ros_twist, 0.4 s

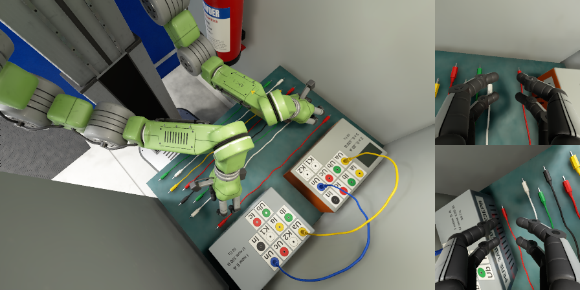R 511 -97 122, 21 -40 -89, -83 41 -37, 28, tips 18 -22 147, 18 22 147, -18 22 147, -18 -21 147. L 539 337 86, 29 68 -68, 96 -18 23, 27, tips 18 21 147, 18 -22 147, -18 -22 147, -18 22 147. Base. Camera 542 -99 746, -24 19 -95, 76 65 -6

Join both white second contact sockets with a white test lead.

right_twist: {linear: {x: 0.002, y: -0.008, z: -0.019}, angular: {x: -0.02, y: 0.01, z: 0.01}}
right_gripper: {position: 0.028}
right_thumb: {thumb_x: 0.000, thumb_y: 0.000, thumb_z: 0.000}
right_index: {index_x: 0.000, index_y: 0.000, index_z: 0.000}
right_middle: {middle_x: 0.000, middle_y: 0.000, middle_z: 0.000}
right_ring: {ring_x: 0.000, ring_y: 0.000, ring_z: 0.000}
left_twist: {linear: {x: -0.050, y: 0.007, z: -0.058}, angular: {x: 0.59, y: 0.29, z: -0.09}}
left_gripper: {position: 0.027}
left_thumb: {thumb_x: 0.000, thumb_y: 0.000, thumb_z: 0.000}
left_index: {index_x: 0.000, index_y: 0.000, index_z: 0.000}
left_middle: {middle_x: 0.000, middle_y: 0.000, middle_z: 0.000}
left_ring: {ring_x: 0.000, ring_y: 0.000, ring_z: 0.000}
cmd_vel: {linear: {x: 0.000, y: 0.000}, angular: {z: 0.000}}
